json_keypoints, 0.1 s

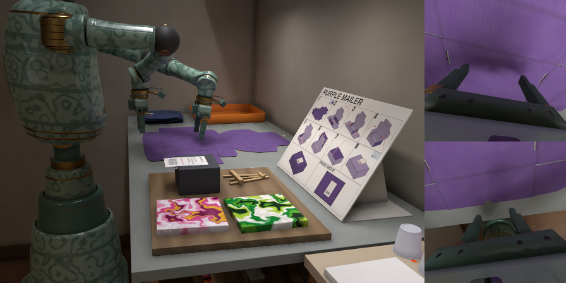R 285 -13 897, -1 0 -100, 9 -100 0, 60. L 518 17 861, -17 1 -99, 1 -100 -1, 110. Base. Camera 265 -1494 1237, 19 95 -26, 98 -20 1
{"right": {"points": [285.6, -12.6, 1016.7, 281.4, 27.3, 896.8, 288.2, -52.4, 896.7]}, "left": {"points": [538.4, 15.8, 979.5, 518.8, -47.9, 860.4, 517.8, 82.1, 862.0]}, "base": [0.0, 0.0, 0.000]}

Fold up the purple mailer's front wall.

{"right": {"points": [263.6, 0.4, 975.3, 260.0, 40.9, 855.6, 266.9, -38.8, 855.1]}, "left": {"points": [539.8, 11.6, 962.2, 521.3, -52.3, 843.1, 520.3, 77.6, 844.4]}, "base": [0.0, 0.2, 0.000]}
